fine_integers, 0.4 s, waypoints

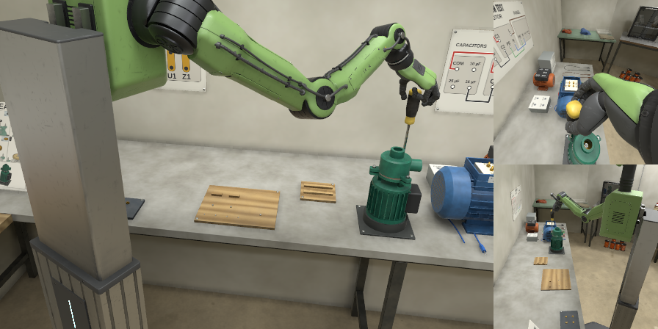R 693 -450 384, 43 17 -89, 24 -97 -7, 41, tips 15 19 124, 24 74 125, 6 75 125, -10 40 66. Base. Camera -530 -760 767, 72 52 -46, 60 -80 2
69284,-45015,38403,-29134,-3341,-6941,4088,1494,1872,12406,2385,7450,12549,602,7471,12492,-1032,4011,6555,0,0,0

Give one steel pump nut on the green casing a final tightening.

69604,-44908,38540,-28388,-10579,-823,4107,1438,1853,12408,2319,7375,12549,599,7478,12489,-1034,4011,6566,-1,-2,3
